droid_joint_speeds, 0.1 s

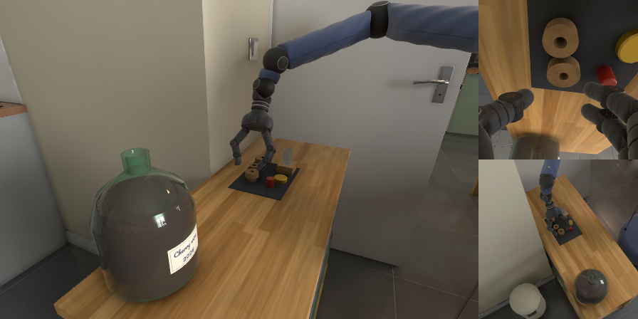R joints 109 59 -124 101 -47 25 -36, 775 -344 798, 7 50 -86, -99 14 0, 62, tips 0 -43 177, 15 41 178, -15 41 178. Torso joints 560. Base. Camera 624 461 1171, 21 -89 -41, -97 -23 0

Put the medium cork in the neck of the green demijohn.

[-0.03, -0.16, -0.04, -0.25, -0.21, 0.36, -0.76, 0.59, 0.000, 0.000, 0.000, 0.000, 0.000, 0.000, 0.000, 0.000, 0.000, 0.004, 0.000, 0.000, 0.00]
